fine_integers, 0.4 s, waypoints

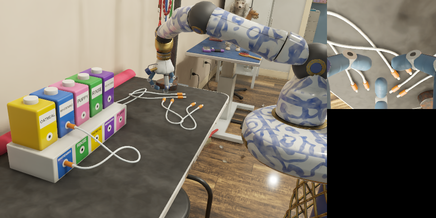R 448 -450 105, -5 -10 -99, 24 -97 9, 30, tips 0 -23 133, 20 11 132, -20 11 133. Base. Camera 527 838 582, -6 -91 -40, -100 4 7
44802,-44982,10473,30200,3716,-919,2995,0,-2293,13270,2007,1145,13249,-1999,1118,13259,0,0,0

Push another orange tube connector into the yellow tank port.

44838,-44988,10449,30210,3722,-921,3005,0,-2305,13271,2020,1143,13242,-2006,1126,13252,-293,-6443,-16
